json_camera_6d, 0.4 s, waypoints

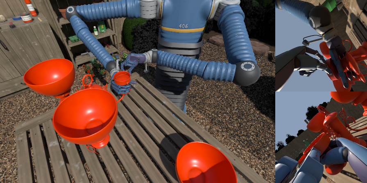R -41 -30 736, 83 38 -42, -56 59 -58, 22, tips 20 9 147, 23 50 141, 6 43 138, -10 55 136. L -55 -114 750, -31 70 -65, 91 42 2, 9, tips 23 -22 145, 23 -61 142, 5 -31 67, -8 -29 61. Camera 651, -3 -71 -70
{"right": {"position": [-0.041, -0.030, 0.736], "rotation": [-0.025, -0.717, -0.697, -0.562, 0.587, -0.583], "gripper": 0.022, "thumb": [0.020, 0.009, 0.147], "index": [0.023, 0.050, 0.141], "middle": [0.006, 0.043, 0.138], "ring": [-0.010, 0.055, 0.136]}, "left": {"position": [-0.055, -0.114, 0.750], "rotation": [-0.288, 0.581, 0.761, 0.907, 0.421, 0.022], "gripper": 0.009, "thumb": [0.023, -0.022, 0.145], "index": [0.023, -0.061, 0.142], "middle": [0.005, -0.031, 0.067], "ring": [-0.008, -0.029, 0.061]}}

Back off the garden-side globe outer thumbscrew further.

{"right": {"position": [-0.042, -0.029, 0.736], "rotation": [-0.031, -0.712, -0.702, -0.561, 0.593, -0.577], "gripper": 0.008, "thumb": [0.022, 0.022, 0.147], "index": [0.020, 0.037, 0.136], "middle": [0.006, 0.043, 0.138], "ring": [-0.011, 0.054, 0.137]}, "left": {"position": [-0.061, -0.115, 0.753], "rotation": [0.430, 0.757, 0.492, 0.847, -0.149, -0.511], "gripper": 0.008, "thumb": [0.023, -0.022, 0.145], "index": [0.023, -0.061, 0.142], "middle": [0.005, -0.030, 0.068], "ring": [-0.008, -0.029, 0.061]}}
